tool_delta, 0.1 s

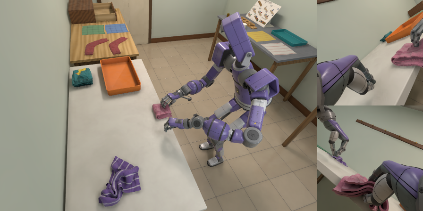R 101 1008 986, -60 66 -46, -52 -76 -40, 24, tips 15 26 125, 21 63 126, 4 65 125, -12 68 121. L 110 982 764, -41 91 10, 88 42 -21, 0, tips 13 -43 123, 22 -51 126, 3 -50 126, -13 -51 122. Base. Camera 1034, 4 71 70, 100 -5 0

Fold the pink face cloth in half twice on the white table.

R500500500500500500491t500505500i500494500m500495500r500496500 L500500500t501498499i499502499m500501499r500500500
